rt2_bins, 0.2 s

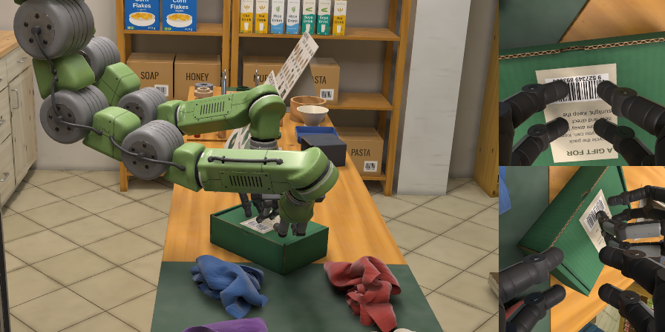R 527 -284 995, 8 76 -64, 7 64 77, 28, tips 19 -22 147, 18 22 147, -18 22 147, -18 -23 147. L 517 -135 940, 0 0 -100, -40 91 0, 22, tips 19 19 147, 18 -19 146, -18 -19 147, -18 19 147. Base. Camera 72 -1640 1592, 25 91 -33, 97 -25 3

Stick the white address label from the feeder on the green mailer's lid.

0 143 107 137 128 128 113 197 128 128 128 128 128 128 128 128 128 128 128 128 127 126 120 127 129 131 210 128 128 128 128 128 128 128 128 128 128 128 128 128 128 128
